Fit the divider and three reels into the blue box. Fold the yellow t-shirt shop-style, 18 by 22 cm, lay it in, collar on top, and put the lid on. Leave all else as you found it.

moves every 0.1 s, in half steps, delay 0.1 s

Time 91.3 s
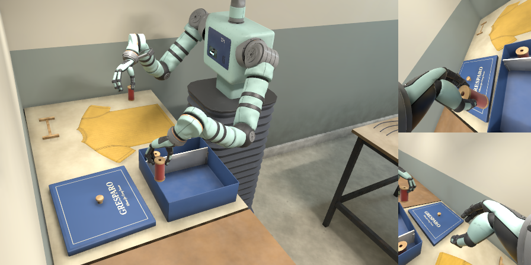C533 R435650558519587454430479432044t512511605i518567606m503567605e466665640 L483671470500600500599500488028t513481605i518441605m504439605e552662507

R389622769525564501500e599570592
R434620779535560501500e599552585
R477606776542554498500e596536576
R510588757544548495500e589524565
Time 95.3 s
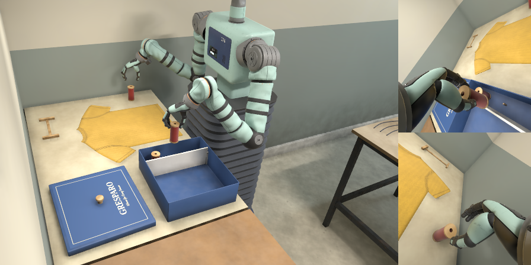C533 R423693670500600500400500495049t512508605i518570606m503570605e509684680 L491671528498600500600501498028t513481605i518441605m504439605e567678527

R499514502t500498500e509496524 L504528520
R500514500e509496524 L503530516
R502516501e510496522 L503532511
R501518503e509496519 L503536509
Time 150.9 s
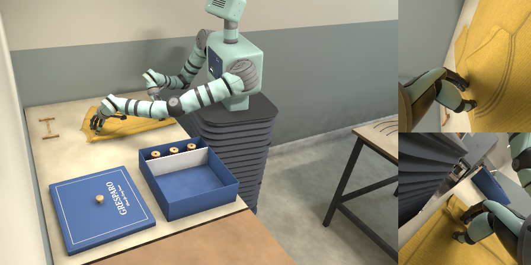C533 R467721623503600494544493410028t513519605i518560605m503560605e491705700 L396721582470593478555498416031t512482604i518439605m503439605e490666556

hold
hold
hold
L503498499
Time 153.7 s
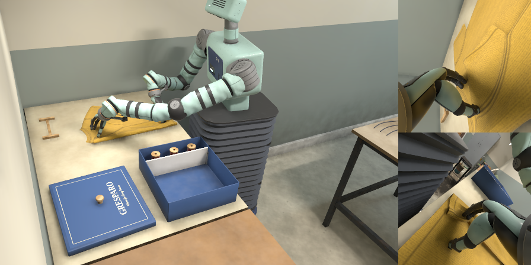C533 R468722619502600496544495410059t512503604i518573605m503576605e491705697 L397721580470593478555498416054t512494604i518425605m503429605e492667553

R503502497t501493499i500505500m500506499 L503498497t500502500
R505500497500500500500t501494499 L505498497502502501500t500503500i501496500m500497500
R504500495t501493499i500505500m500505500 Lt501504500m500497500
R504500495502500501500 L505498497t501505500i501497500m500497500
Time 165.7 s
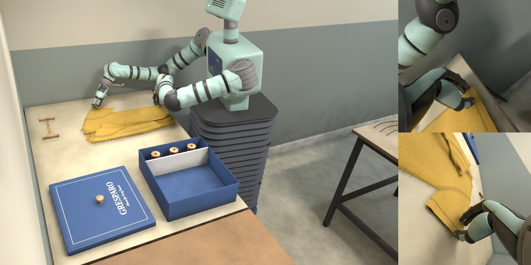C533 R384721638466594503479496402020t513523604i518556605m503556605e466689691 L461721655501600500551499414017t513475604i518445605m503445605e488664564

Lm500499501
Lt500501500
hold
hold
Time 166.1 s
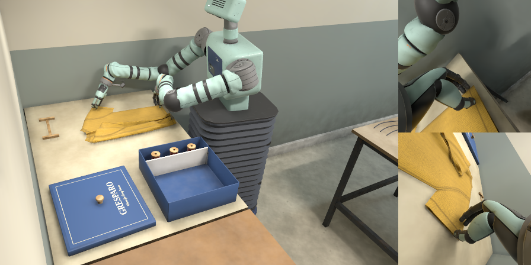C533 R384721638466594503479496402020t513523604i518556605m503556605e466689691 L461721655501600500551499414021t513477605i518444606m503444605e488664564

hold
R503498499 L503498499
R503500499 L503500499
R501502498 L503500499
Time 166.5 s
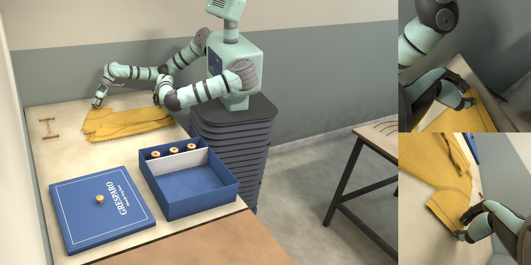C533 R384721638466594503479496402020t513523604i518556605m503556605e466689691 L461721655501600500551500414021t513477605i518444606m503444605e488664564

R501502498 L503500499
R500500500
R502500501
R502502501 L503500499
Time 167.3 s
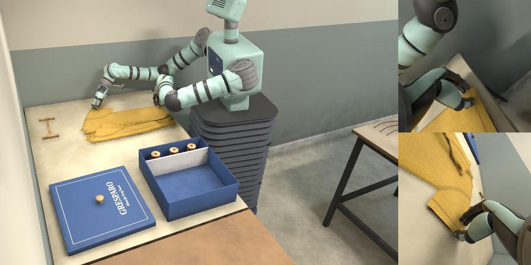C533 R384722638466594503479495402020t513523604i517556605m503556605e466689691 L461722655501600500552500414020t513477604i518444606m503444605e488664564

hold
Rt500499501
Lt500502501
hold
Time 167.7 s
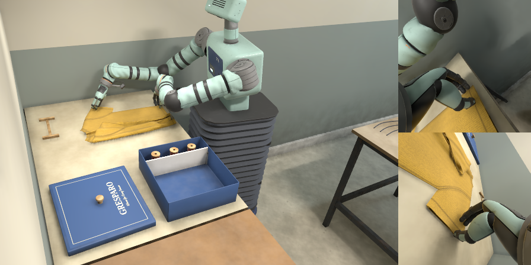C533 R383722638466594503479495402020t512523604i517556605m503556605e466689691 L461722655501600500552500414020t513477604i518444606m503444605e488664564

Ri501501500
Rt501498500 Lm501500499
hold
Rt501502500 Lt500499500i500502500m500502500
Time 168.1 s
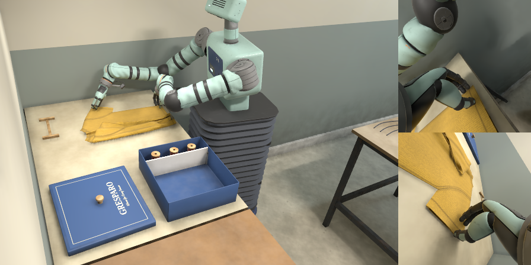C533 R383722638466594503479495402020t512523605i518556605m503556605e466689691 L461722655501600500552499414020t512477605i518444606m504444605e488664564

R502504501t501507499i499497500m500499500 Lm500499501
Rt501512497i499494499m500497499 Lt501495499i500504499m499500500
Rt502514496i499491498m500496499 Lt501491498i500506498m500502499
Rt502514495i500490497m500495498 L500502500t501489497i500507498m500503499
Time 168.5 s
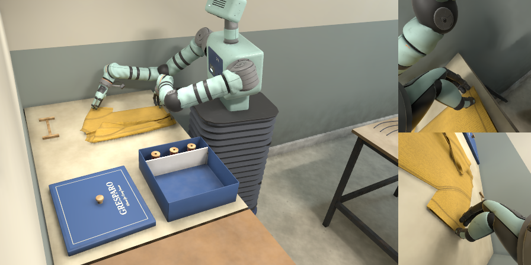C533 R383722638466594503479495402013t513529604i517554605m503555605e466689691 L461722655501600500551499414018t512476605i518446605m504444605e488664564

R502502501 Lt501486495i499508497m500504498
Rt501511495i500491497m500495499 Lt502483493i499510496m500506498
R502502501t501511495 L503498499t502483492i499511495m500506498
L503498499t502485493i500510496
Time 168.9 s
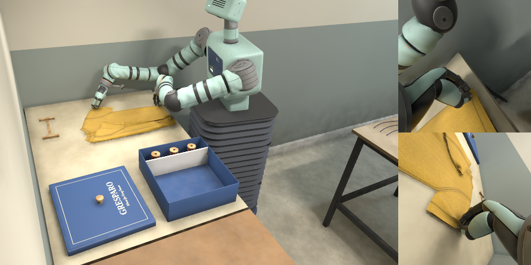C533 R383722638466594503479495402000t514537601i517549604m503550604e466689691 L461722655501600500551499414001t513465602i517453603m504449603e488665564

R502504501t501509496i500492497 Lt502486494
Rt500507498i500494498 L503500499t502488495i500509497m500503499
Rt500504499i500495499m501498500 Lt501490497i499508498m500502500
Rt500502500i500496500m501499500 Lt501493498i499507498
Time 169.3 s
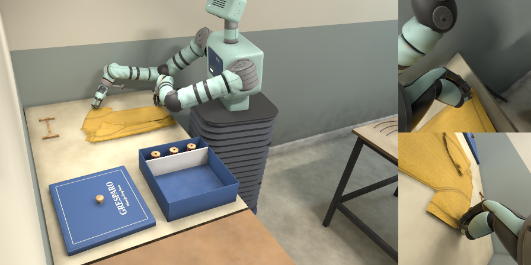C533 R383722638466594503479495402000t514537602i517549604m503550604e466689691 L461722655501600500551500414000t514464602i518452604m503450603e488665564

Rt500501500i500498500 Lt500496499i500505499m500501501
Rt500505499i500495499m500498500 Lt501494498i500506498m500502500
Rt500506498i500495498m500497499 L500502500
Rt501511495i500491496m500496498 Lt501489496i499509497m500504499
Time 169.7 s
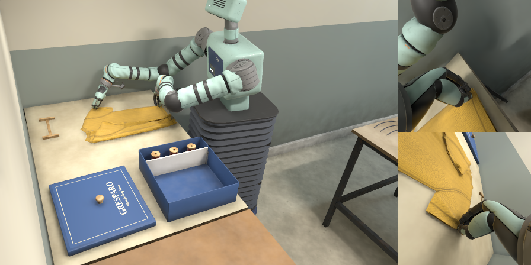C533 R383722638466594503479495402000t514536602i517548604m504550604e465689691 L461722655501600500551500414001t513465603i518453604m503450604e488665564

Rt502516493i500488495m500494497 L503500499t502483492i499513495m500505498
R502504501t503522488i499484493m500492496 Lt503476487i499517492m501508497
Rt503526485i499481491m500490496 Lt504473484i499520490m501509496
Rt504526484i500480490 Lt504472484
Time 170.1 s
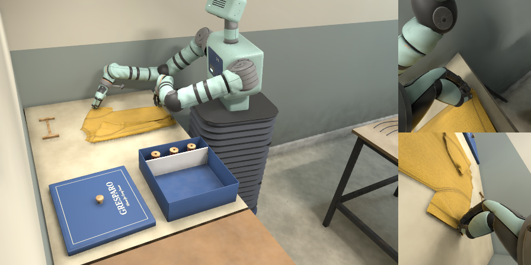C533 R383722638466594503479495402000t513537602i516548604m504548604e466689691 L461722655501600500551500414000t513465603i517453605m503452604e488665564

Rt504524485 Lt504472483i498521489
R502504501t503517489i500480490m500495498 L503502499m500509496
Rt504517489i498482491 Lt504472483m500510496
Rt500487506i499506502m500504503
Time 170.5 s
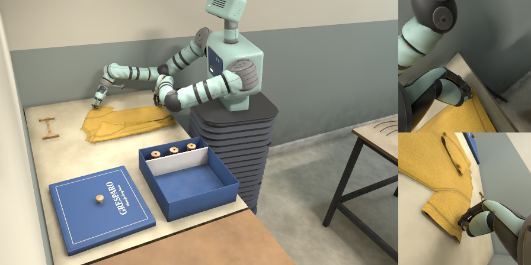C533 R383722637466594503479495402000t512546598i518544603m503542602e466689691 L461722655501600500551500414000t514464603i518453605m504452604e488665564

R502496501500500500500t501491506i500502502m501500503 L502498501i498522489
Lt504471483
R501500498t500494504i500498501m500498502
Rt500497503i500496500m500496501 Li498522488m500510495
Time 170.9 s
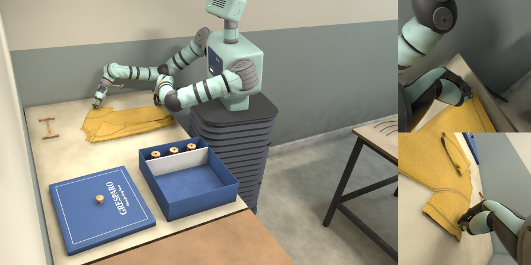C533 R383722638466594502479495402000t513543602i518547605m504542604e465689691 L461722656501600500551500414000t514465603i518453605m504453604e488665564

Ri499495500
R503500499t500498501i499494499 Lt504470482
R503494499i499493498 Li498523488
R503490499503502499500t500492500i499497498m500506500 L501498498
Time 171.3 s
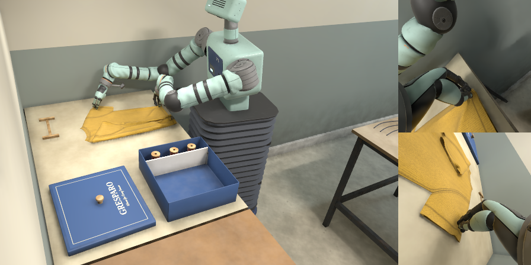C533 R383721638466594503479495402000t512542604i518546607m503539606e465689691 L461722655501600500551500414000t514464603i518453605m503456603e488665564

R504484499502504494500t500488501i500505500m500507499
R506482500501508490500t500493501i499498499m500505500
R506484500498512487500t500489502i500503499m500508500
R506488500497514484500
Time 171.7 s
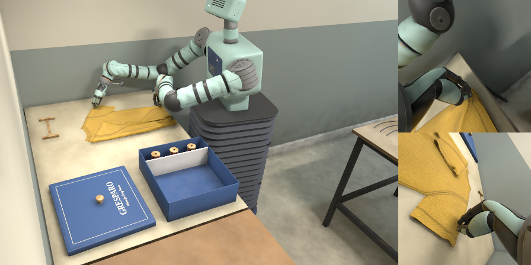C533 R384719638470595505476497403000t513535604i518548606m503544605e464688691 L461722655501600500551500414000t514462602i518453605m503457602e488665564

R508492500497516482500t500490500i500508500m500509500
R508498500497516482500t500496500i500503500m500503500 Li498524487
R508502500497514482500t500493500i500506500m500507500
R508504500497512484500t500497500i500503500m500503500 Lt504472483
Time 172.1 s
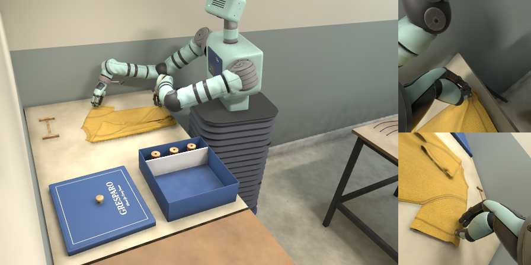C533 R385718638483598505464498407013t512527604i518552605m503552605e463687690 L461722655501600500552500414000t514462602i518453605m503457602e488665564

R506506500495510488500t500494500i500507500m500506500
R504508499497508491500m500504500
R504506499500506494500i500503500
R503504499499504496500
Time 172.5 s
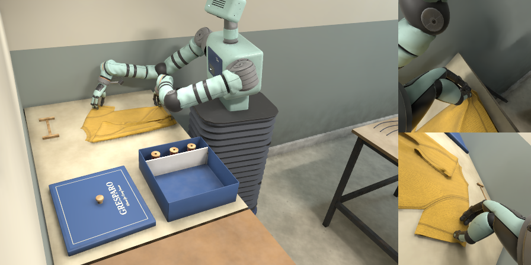C533 R386721638494600503456500410025t512521604i518559605m503558605e463686689 L461722655501600500551500414000t514462602i518452606m503457602e488665564

hold
hold
Li498525487
hold
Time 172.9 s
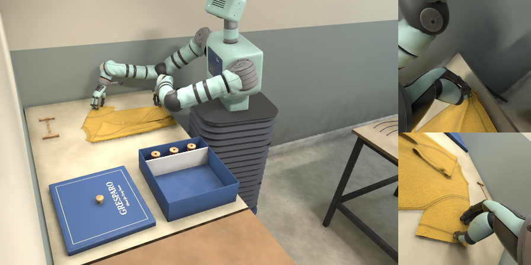C533 R386722638496600502455500411026t512520604i518559605m503559605e462686688 L461722655501600500551500414000t514462602i518452606m503457602e488665564

hold
R502498501
R502500501
R503502499
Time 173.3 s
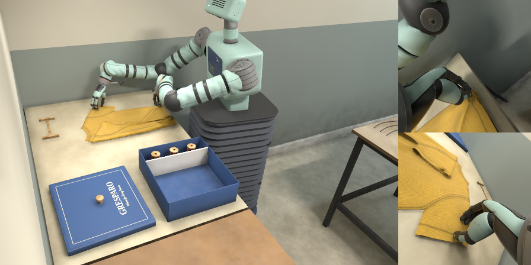C533 R386722638496600502455500411026t512520604i518559605m503559605e462686688 L461722655501600500552500414000t514462602i518453606m503457602e488665564

R503504499t500499500
R502506501
hold
Rt501499500 Lm501506498
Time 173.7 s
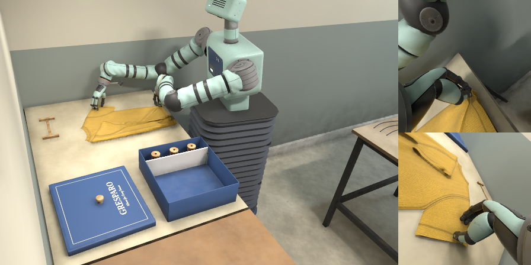C533 R386722638496600502455500411026t512520604i518559605m503559605e462686688 L461722655501600500552500414000t514461602i518453606m503457602e488665564

Ri500501500 Lm501506497
hold
R504504501m500501500 Lm501506497
hold
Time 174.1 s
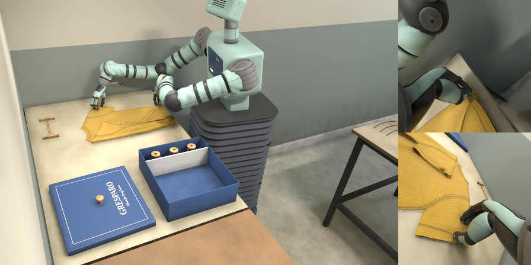C533 R386722638496600502455500411026t512520604i518559605m503559605e462686688 L461722655501600500552500414000t514460602i518454605m503458602e488665564

Rt501499501i499501501
hold
hold
R502506501
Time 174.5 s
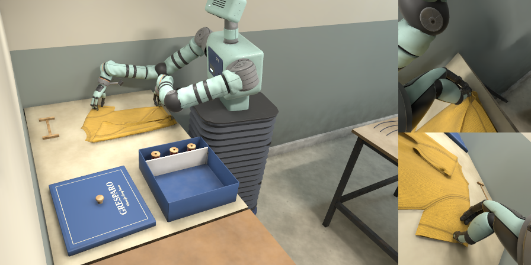C533 R386722638496600502455500411026t512520605i517559606m503559605e462686688 L461722655501600500551500414000t514460602i518454605m503458603e488665564

hold
Ri500502500
L503496499
Ri501502500 L503492499
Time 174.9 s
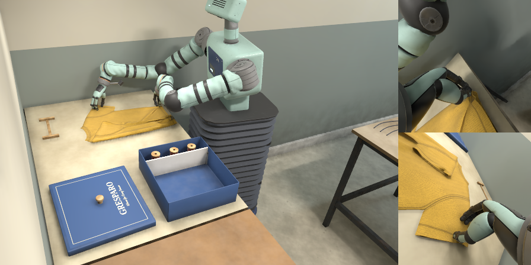C533 R386722638496600502455500411027t512520605i517559605m503559605e462686688 L461722655501600500551500414000t514460602i518454605m503458603e488665564

L500488500
L500486500t504474483
L503484499
L503484499t505479486i498520489m501504498
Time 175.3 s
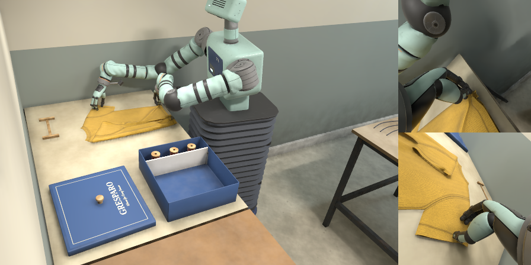C533 R386722638496600502455500411027t513520605i518559605m503559605e462686688 L461720655501600500551500414000t512455600i518458604m503460602e488664564

Rt501498500 L501488498
hold
hold
hold
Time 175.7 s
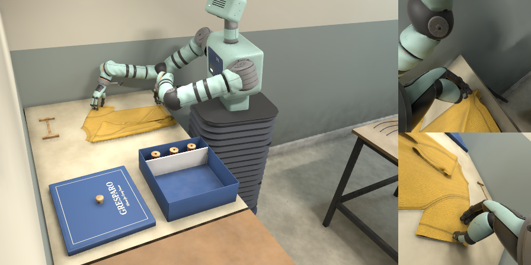C533 R386722638496600502455500411027t513520604i518559605m503559605e462686688 L461718655501600500551500414000t512454600i518459604m504460602e487662564

R503496499
hold
Lt504480486i499518490
hold
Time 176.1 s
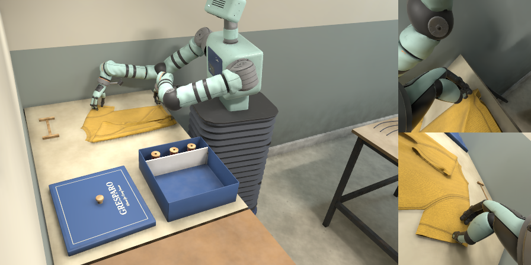C533 R386722638496600502455500411028t514519605i518560605m503559605e462686688 L461718655501600500552499414000t512454600i518459604m504459602e487662564

Rt499500500 Lt504481485i500518491m500505498
Lt503482485i500517491m499504498
L503494499t502491491i502510496m499501500
Ri499500500 L501492496501500503500t500506499i504499501m500496502
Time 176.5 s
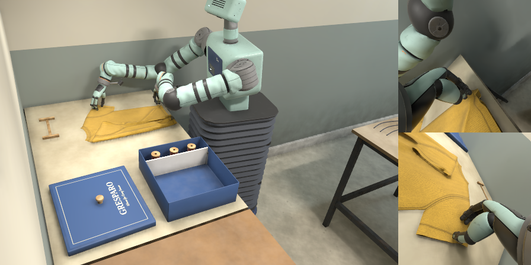C533 R386722638496600502455500411028t513519605i518560605m503559605e462686688 L461718655501600500551499414000t510454598i517460604m502460602e487662564

Rt500501500 L502492494t499523504i503485505m499488504
R503498499i499499500 L502494492500500500500t498519505i501486504m500492503
L500496492t499519504i500486503m500489502
L500498492t500508502i499494501m501496500
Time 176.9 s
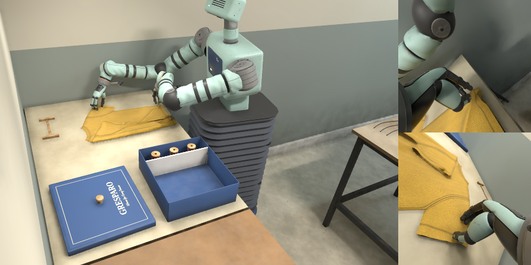C533 R386722638496600502455500411027t513519605i517560605m503559605e462686688 L461717654500600500552500414006t510469600i521450607m502451606e487662562

R502498501i501499500 L500500492t501510502i499491500m501492500
L500502494t501509502i499489500m501492500
Rt499500500 L502504494i499491500m501494500
L501504496t501503501i499493499
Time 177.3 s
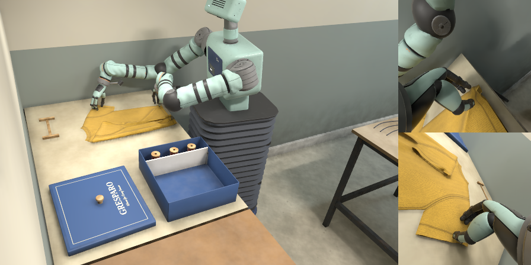C533 R386722638496600502455500411027t513520605i518559605m503559605e462686688 L461718653500600500551500414026t511480602i520443609m503441606e487662561

L503504499t501501501i499495499
L503506499i499496498
L503506499
L503506499t501499501
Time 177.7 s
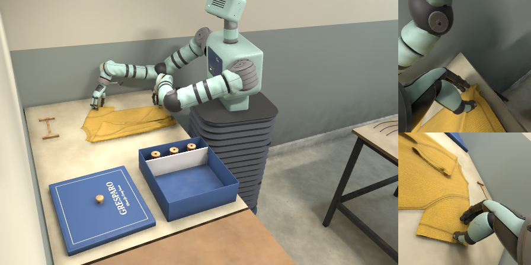C533 R386722638496600502455500411027t512520604i518559605m503559605e462686688 L461720652500600500552500414030t512482603i518439608m503440606e488663561

L503504499i500501498
L503502499
hold
hold
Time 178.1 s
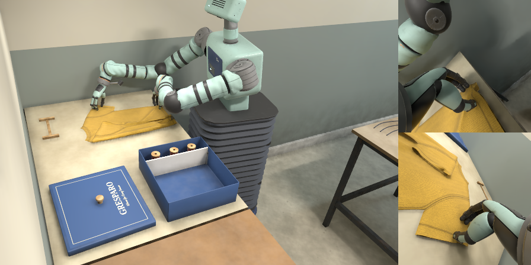C533 R386722638496600502455500411027t512520604i518559605m503559605e462686688 L461721652500600500552500414029t513482604i518440606m503440606e488664561

hold
R503500499t501500500i500500501 L503498499
R503502499 L503500499
R503504499i500501500 L503502499
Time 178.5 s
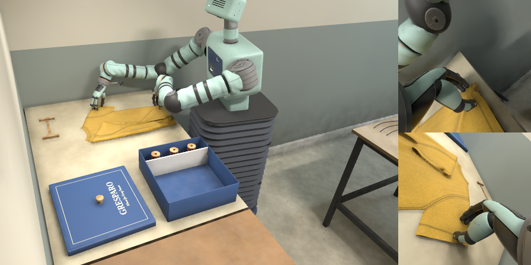C533 R386722638496600502455500411027t513519604i518559606m503559605e462686688 L461721652500600500552500414029t513481604i518440606m503440606e488664561

L500504500
hold
R502504501i500501500 L501502498m500499500
hold
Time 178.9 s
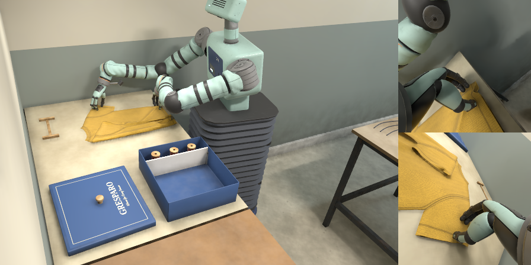C533 R386722638496600502455500411027t513519604i518559605m503559605e462686688 L461722652500600500551500414029t513482604i518440605m503440605e488665562

Li499500500
R502506501 Lm500499500
Ri500501500
R503504499 L501504498
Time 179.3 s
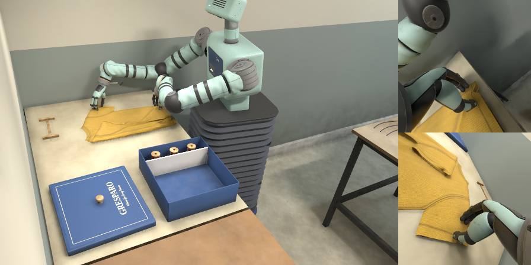C533 R386722638496600502455500411027t513520604i518559605m503559605e462686688 L461722652500600500551500414029t513481604i517440605m503440605e488665562

hold
hold
R502504501
hold
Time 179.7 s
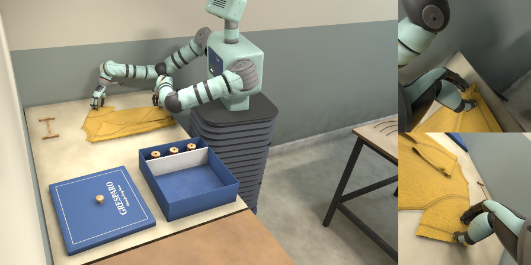C533 R386722638496600502455500411027t513519604i518559605m503559605e462686688 L461722652500600500551500414029t513481604i517440605m503440605e488665562

Rt500502500i500499500m500498500
R503506499t501507499i500496500 Lt501493499i500505499m500502499
R501506498t501515496i500491498m500496499 L501502498t501486497i500509498m500504499
R501504498t502522493i500487496m500494498 Lt502479494i500514496m500507498
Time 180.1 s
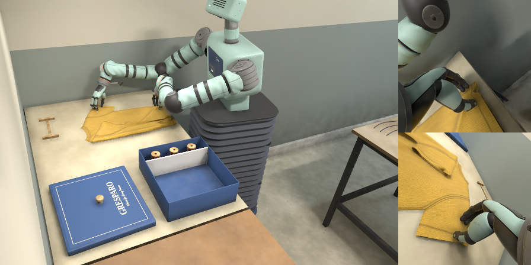C533 R386722638496600502455500411022t512522604i518557605m503558605e462686688 L461722652500600500551500414025t513479604i517443605m503441605e488665562

R501504498t502518494i500488496m500493498 L503502499t502482494i500512496m500507498
R501502498 L503502499i500508498m500506499
R503502499t501507498i499494499m500497500 Lt501493498i500506499m500504500
R503502497i499493499m500497500 Lt501492498i500507498m500503500
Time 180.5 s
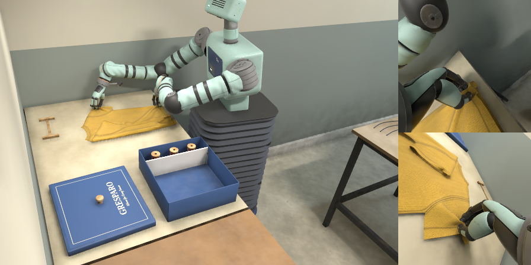C533 R386723637496600502455500411001t514537600i518549602m503551603e462685688 L461722652500600500551500414002t514465600i517452603m503448603e489665561

R501502496t501508497 L503502499t501491497i500508498m500504500
R499504496t502510496i500492497m500496499 L503504497t501490496i499509497m500504499
Rt502511496i500491497m500495499 Lt501489496i499510497m500505499
hold
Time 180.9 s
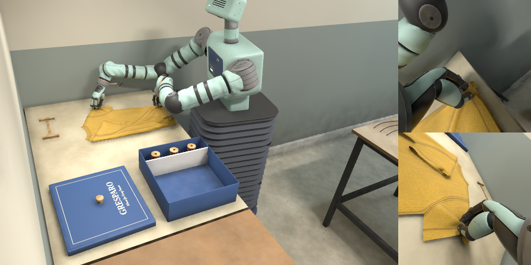C533 R386723637496600502455500411000t513536601i517547603m503550603e462685687 L461722652500600501551501414001t514464601i517452604m503450603e489665561

R499504496 L501502496
Rt501512495i499491497m501495498 Lt501488495i500511496m501505498
R499504496 Li500512496
R500504494t502513495
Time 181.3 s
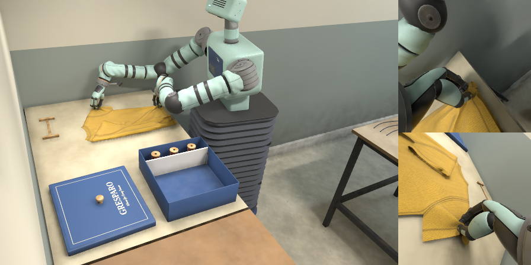C533 R385722636496600502455500411000t513536601i517547604m503549604e461685687 L461722652500600501551501414000t514464602i518452604m504451604e489665561

Ri500491496 L503504497t501487495
Lm500505498
Ri500490496m500495498 L503502497m500506498
Lt501486494i498512495
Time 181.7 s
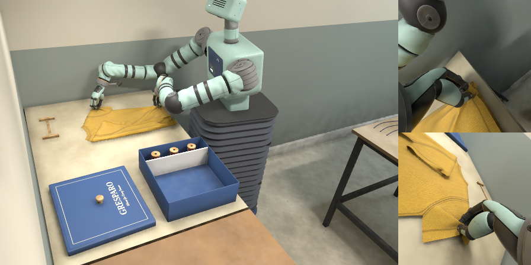C533 R385722636496600502455500411000t514536602i518547604m504549604e461685686 L461722652500600501552501414000t514465602i518452605m504451604e489665561

Rt501514494
hold
hold
hold
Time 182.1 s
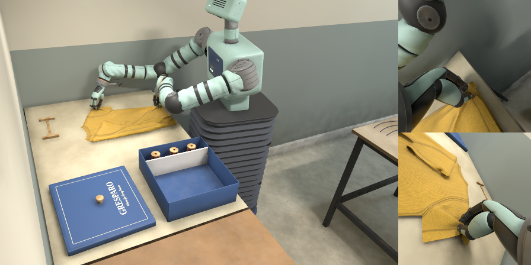C533 R385722636496600502455500411000t514536602i518547604m504549604e461685686 L461722652500600501551500414000t513465602i516452605m504452604e489665561

R503498499 L501498498
R503492499502500501500 L500492500498500499500
R503490499503498505500 L499490502
R504488499504496508500 L501488504i501513495
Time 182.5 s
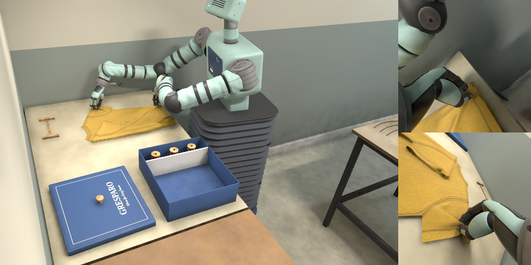C533 R385722636495600503455500411000t514536602i518547604m504549604e461685686 L461721652500600500551500414000t513465602i516452605m504452604e488664561

R504486499503494509500m500494498 L501488509
R504488499505492512500 L502490513
R504492501507490513500 L500494513t501485494m500506498
R502494501505490512500 L498496512
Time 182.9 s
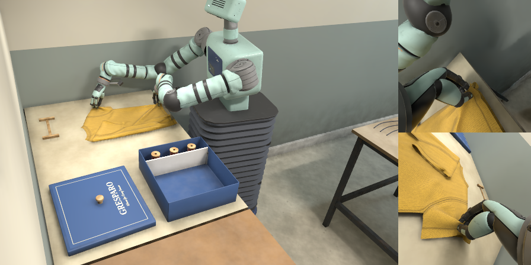C533 R385720636487599506460500408000t514536602i518547604m503548605e462686688 L460720654500600500551499414000t514465602i519453605m504452604e488663563

R502494501505492512500 L498496512
R504496501505492512500 L501496511t501484493i498513494
Lm500507497
R503496499501498503500 Li498514494
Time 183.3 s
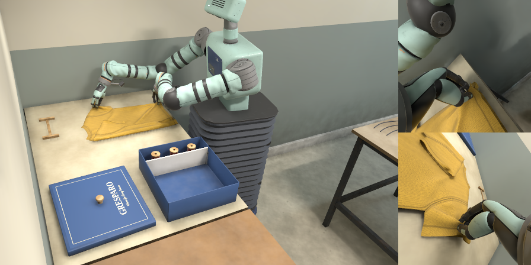C533 R385720637479597508465500406000t514536602i518547604m503548605e463687689 L460720657501600500551499414000t514465603i518452605m503452605e487663566

R503496499
hold
hold
R504490493500498500500 L503492499
